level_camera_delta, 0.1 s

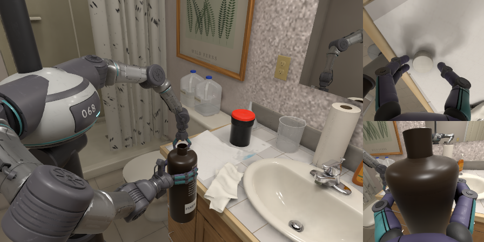R 6 398 510, 66 0 75, 75 0 -66, 70, tips 0 -40 96, 8 41 97, -8 41 97. L 8 631 930, 0 100 0, 99 0 11, 40, tips 0 26 96, 8 -25 97, -8 -25 97. Camera 654, 0 46 89, 100 -1 0

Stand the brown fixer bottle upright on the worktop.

R500498500500500500485t500540493i500462495m500462495 L500475501502503500505t500503500i500498500m500497500
